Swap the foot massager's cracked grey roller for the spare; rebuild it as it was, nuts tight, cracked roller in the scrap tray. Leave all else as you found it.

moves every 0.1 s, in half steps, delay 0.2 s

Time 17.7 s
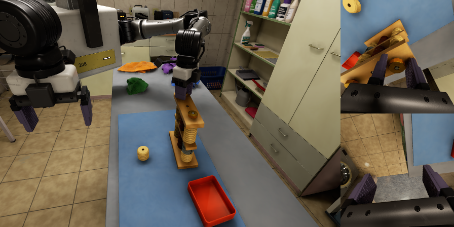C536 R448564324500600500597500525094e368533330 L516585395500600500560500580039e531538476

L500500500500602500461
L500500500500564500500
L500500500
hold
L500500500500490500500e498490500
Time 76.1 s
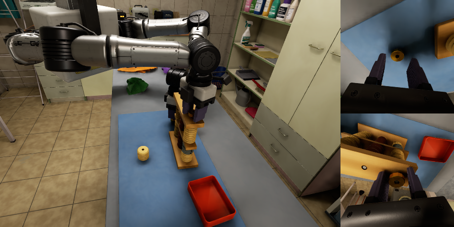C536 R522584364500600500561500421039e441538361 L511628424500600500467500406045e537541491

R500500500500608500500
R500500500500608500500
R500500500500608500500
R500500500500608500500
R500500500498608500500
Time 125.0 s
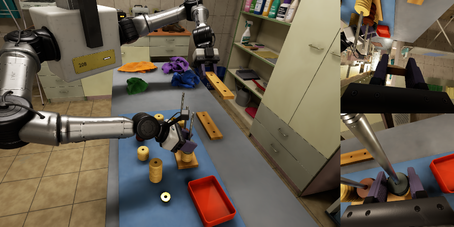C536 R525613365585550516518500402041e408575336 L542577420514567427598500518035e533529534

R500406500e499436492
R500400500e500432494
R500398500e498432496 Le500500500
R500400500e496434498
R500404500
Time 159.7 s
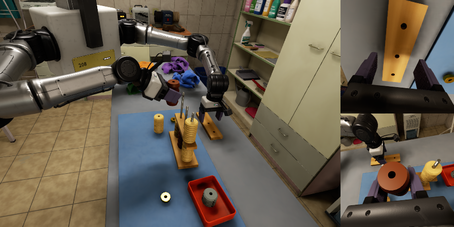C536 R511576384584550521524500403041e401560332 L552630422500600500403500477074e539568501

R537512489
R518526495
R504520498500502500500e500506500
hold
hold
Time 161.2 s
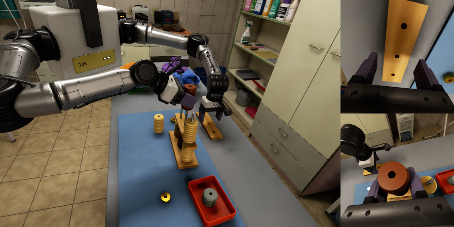C536 R522579381585550516518500402041e411561336 L552630422500600500403500477074e539568501

hold
R500502500
R500514500
R500532500
R500556500
R500570500e496544502
R500574500e498542504
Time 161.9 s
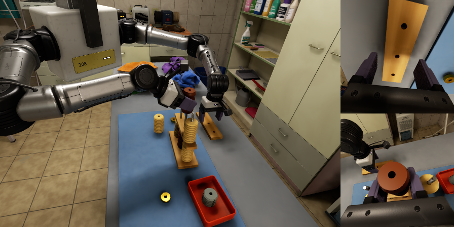C536 R522584381585550516518500402041e410563336 L552630422500600500403500477074e539568501

R500570500e496542504
R500552500e496534504
R500534500e498524504
R500516500e496510500
hold
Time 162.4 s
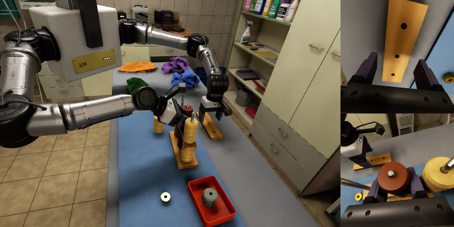C536 R522600381585550516518500402041e410574337 L552630422500600500403500477074e539568501

hold
R500500500500500500510
hold
hold
hold
R498500500
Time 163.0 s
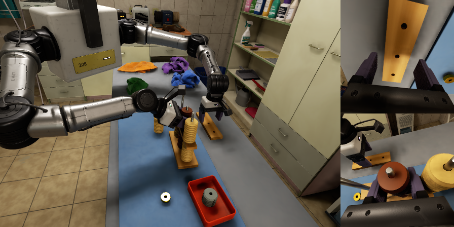C536 R522602381585550516518500402047e410575337 L552630422500600500403500477074e539568501

R488498497
R474494494
R451486489
R433484491500498500511
R432490507500494500500e446488478
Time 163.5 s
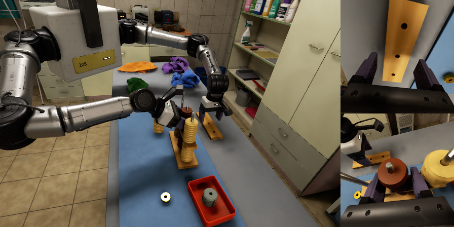C536 R520601380585550516518500402051e407575336 L552630422500600500403500477074e539568501

R442502532500486500500
R453516567500476500500
R459532595500468500500
R461536607500464500500e519512509
R463536601500466500500
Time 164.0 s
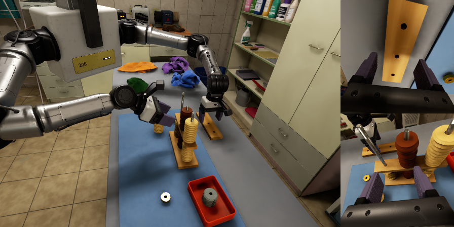C536 R504600386584550523527500404062e396575332 L552630421500600500403500477074e539568501

R473534570500474500500
R485534539500486502500
R495520516
R498508504500498500500
hold
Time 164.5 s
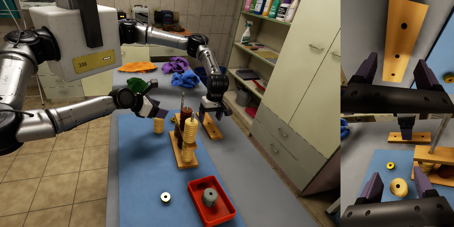C536 R497609407575550543550500413062e400579334 L552630422500600500403500477074e539568501

hold
R500512500
R502526500
R500542500
R500552500e497530508
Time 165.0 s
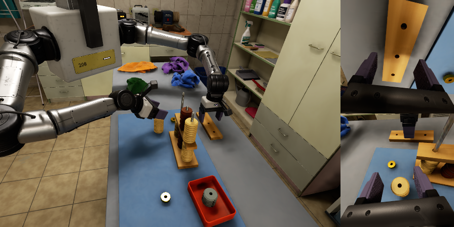C536 R497611407575550544550500414062e400581335 L552630422500600500403500477074e539568501

R500558500
R500556500
R500548500
R500536500
R500518500
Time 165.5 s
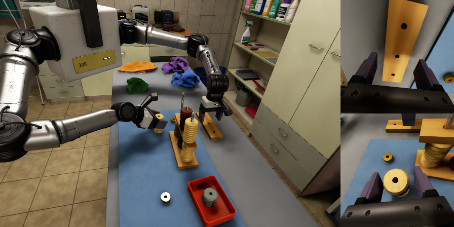C536 R497624408575550544550500414062e399589337 L552630422500600500403500477074e539568501

hold
hold
R500500500500500500460
R500500500500500500460
R500500500500500500460
hold
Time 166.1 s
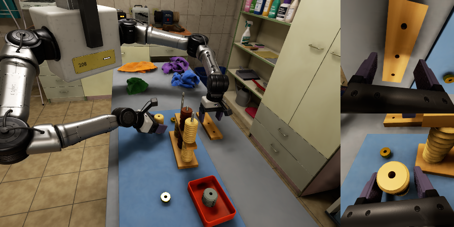C536 R497629408575550544550500414062e398592338 L552630422500600500403500477074e539568501

R500500500500500500460
R500500500500500500460
R500500500500500500490
R500500500500500500490
R500500500500500500490
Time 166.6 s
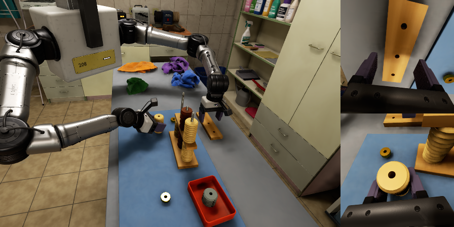C536 R497629407575550544550500414042e398592338 L552630422500600500403500477074e539568501

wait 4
R500488500
R500472500
R506442498500504500500e509466489
R514414493500508500500e513454487
R521394490500514500500e517448489
R523390488500516500500e522446492
R525390488500516500500e526446496
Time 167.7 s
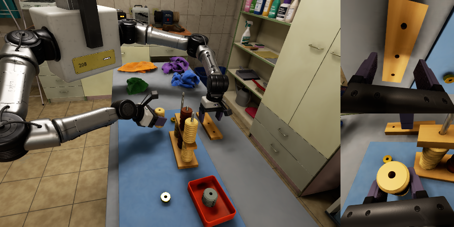C536 R498618407576550541548500412041e400586336 L552630422500600500403500477074e539569501

R527390486500518500500e526442496
R527390486500518500500e528440500
R531390486500518500500e530438504
R541396481500518500500e533438508
R550406476500518498500e539438515
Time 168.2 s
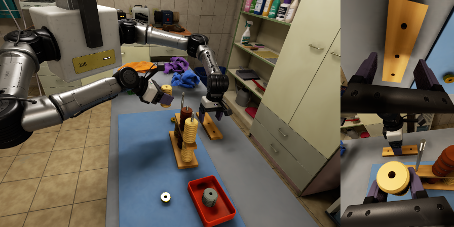C536 R504589403581550529534500406041e406571335 L552630422500600500403500477074e539568501

R556432474500516498500
R554460474500514500500
R539492481
R519516491500504500500
R506518498
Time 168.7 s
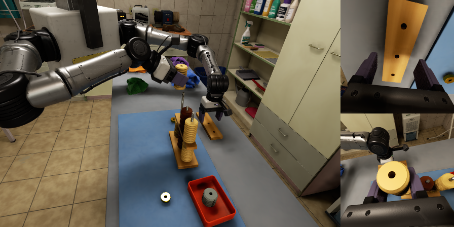C536 R517569397585550517520500402041e415559338 L552630422500600500403500477074e539569501

hold
R500502500
hold
hold
hold
